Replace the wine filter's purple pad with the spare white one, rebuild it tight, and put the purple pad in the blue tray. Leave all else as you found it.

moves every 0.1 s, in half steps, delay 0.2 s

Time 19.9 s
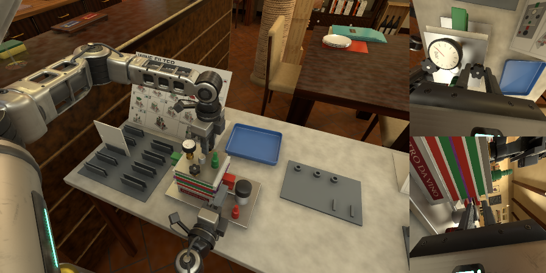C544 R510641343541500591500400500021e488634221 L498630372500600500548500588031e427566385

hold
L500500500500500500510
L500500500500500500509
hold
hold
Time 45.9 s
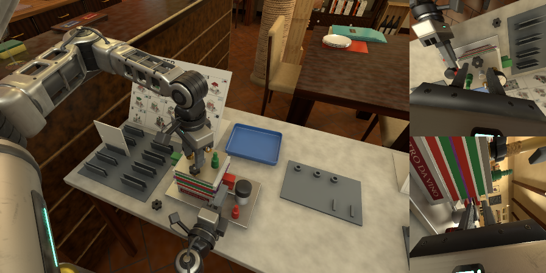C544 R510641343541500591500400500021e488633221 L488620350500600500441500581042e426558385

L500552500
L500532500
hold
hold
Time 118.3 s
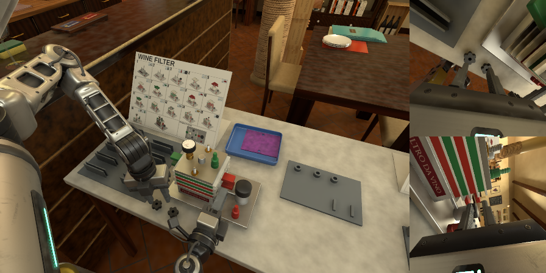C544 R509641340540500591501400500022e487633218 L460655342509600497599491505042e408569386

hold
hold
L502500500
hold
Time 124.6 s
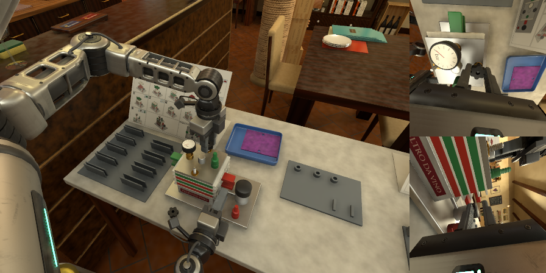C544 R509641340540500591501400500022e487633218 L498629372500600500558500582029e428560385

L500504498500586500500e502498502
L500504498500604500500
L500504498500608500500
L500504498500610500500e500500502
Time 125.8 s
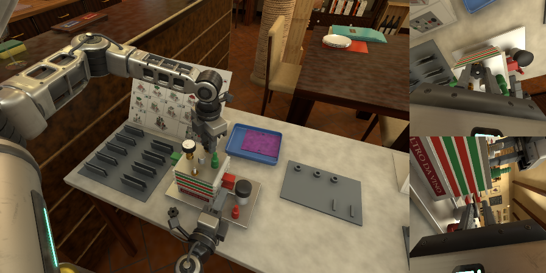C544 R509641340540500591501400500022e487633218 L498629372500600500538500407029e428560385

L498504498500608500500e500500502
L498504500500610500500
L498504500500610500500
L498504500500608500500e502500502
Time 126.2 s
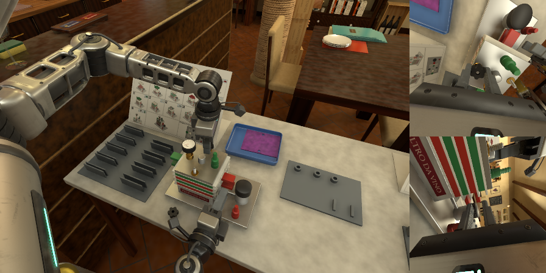C544 R509641340540500591501400500022e487633218 L498629372501600500459500409029e428560385

L498504500500608500500
L498504500500610500500
L498504500500610500500e502500502
L500504500500608500500
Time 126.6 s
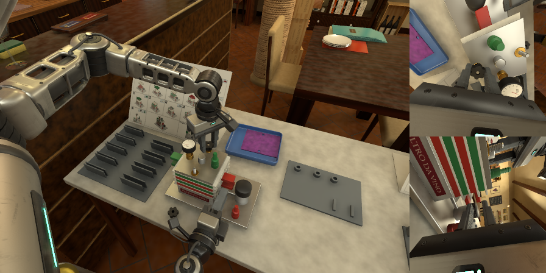C544 R509641340540500591501400500022e487633218 L498629372500600500406500467029e428560385

L500504500500608500500
L500504500500610500500e500500500
L500504500500610500500
L500504500500608500500
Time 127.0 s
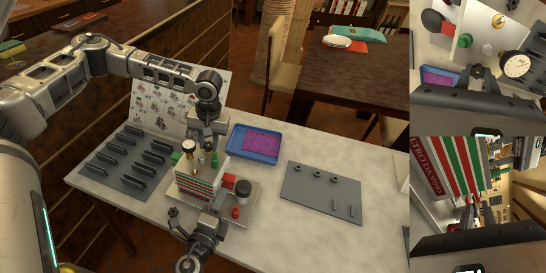C544 R509641340540500591501400500022e487633218 L498629372500600500411500545029e428560385

L500504500500608500500e500500502
L500504500500610498500
L500504500500602500500
L500504500500564500500
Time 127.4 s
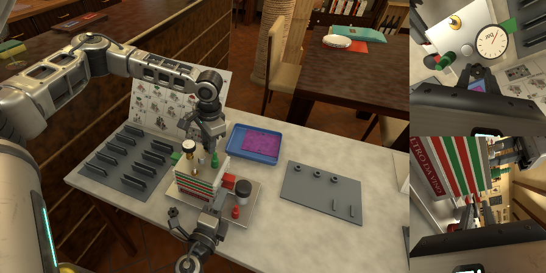C544 R509641340540500591501400500022e487633218 L498629372500600500472500596029e428560385

hold
hold
hold
L500504500500502500511
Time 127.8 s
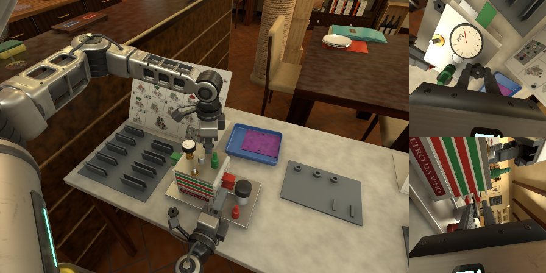C544 R509641340540500591501400500022e487633218 L498629372500600500499500600029e428561385

hold
hold
hold
L500500500500474500500e500494502
L500500500500432500500
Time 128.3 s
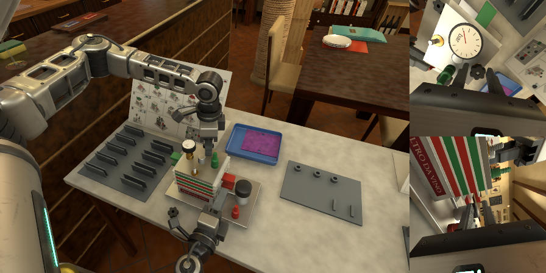C544 R509641340540500591501400500022e487633218 L498630372500600500500500600040e429561385

L500500500500402500500
L500500500500392500500e500498500
L500500500500390500500
L500500500500390500500
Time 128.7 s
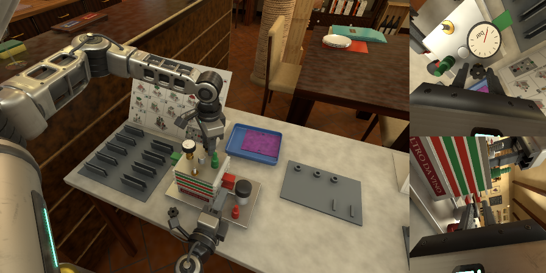C544 R509641340540500591501400500022e487633218 L498630372500600500448500586040e428560385

L500500500500390500500e500500502
L500500500500392500500
L500500498500392500500
L500500500500390500500e502496502
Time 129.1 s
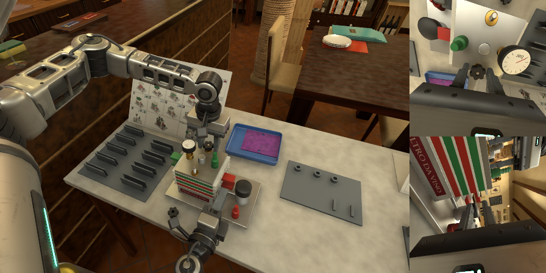C544 R509641340540500591501400500022e487633218 L498630372500600500402500520040e428560385

L500500500500390500500
L500500500500392500500
L500500500500392502500e502500502
L500500500498390500500
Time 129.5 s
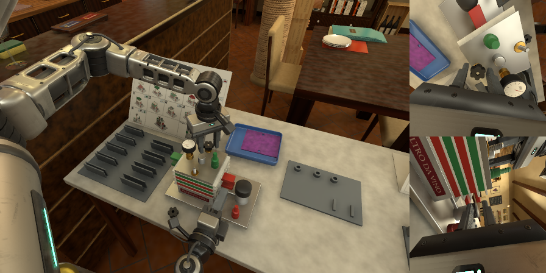C544 R509641340540500591501400500022e487633218 L498630372501600500419500442040e428560385

L500500500500390500500e500496500
L498500500500390500500
L502500500500392500500
L500500500500392500500e502500502
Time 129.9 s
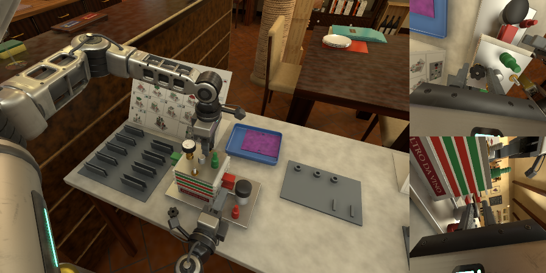C544 R509641340540500591501400500022e487633218 L498630372500600500487500401040e428560385

L500500500500390500500
L500500500498390500500
L500500500498390500500e500500502
L500500500500392500500
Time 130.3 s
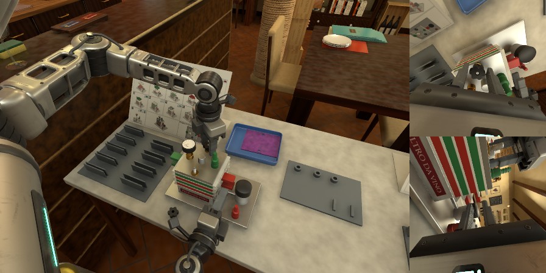C544 R509641340540500591501400500022e487633218 L498630372500600500564500423040e428561385

L500500500500392500500
L500500500500390500500e500498502
L500500500500390500500
L500500500500392500500
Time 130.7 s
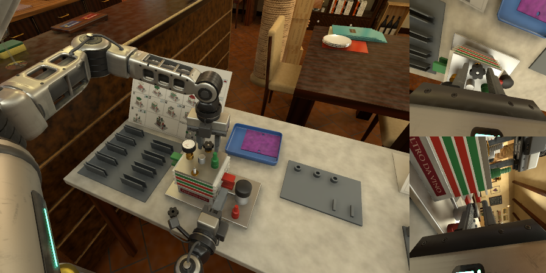C544 R509641340540500591501400500022e487633218 L498630372500600500600500494040e428560385

L500500500500392500500e500498502
L500500500500390500500
L500500500500414500500
L500500500500460500500
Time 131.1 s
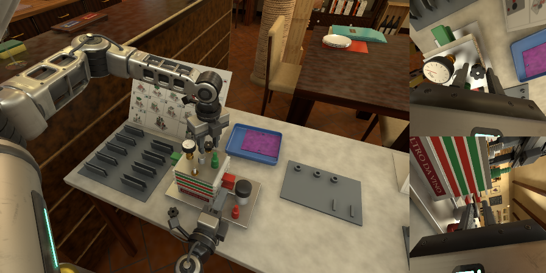C544 R509641340540500591501400500022e487633218 L498630372500600500572500569040e428560385

L500500500500490500500
hold
L500500500500500500460
hold
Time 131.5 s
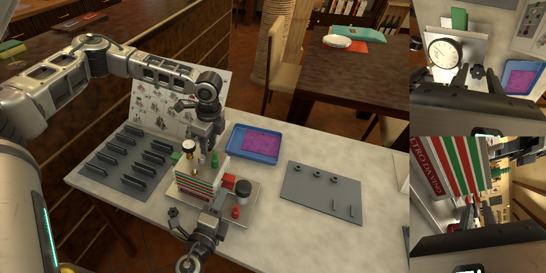C544 R509641340540500591501400500022e487633218 L498630372500600500549500587040e428561385

hold
hold
L500500500500526500500
L500500500500570500500e502494500
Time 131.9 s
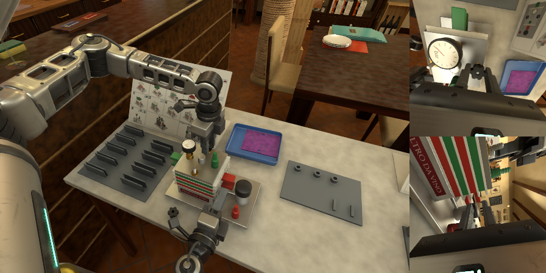C544 R509641340540500591501400500022e487633218 L498630372500600500549500587031e428561385

L500500500500598500500
L500500500500608500500
L500500500500610500500e500500502
L500500500500608500500
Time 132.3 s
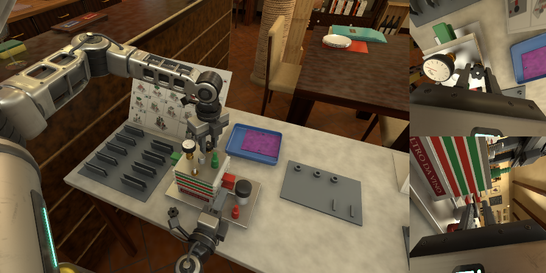C544 R509641340540500591501400500022e487633218 L498630372500600500592500540031e428560385

L500500500500608500500
L500500500500610500500e500498502
L500500500500610500500
L500500500500610500500
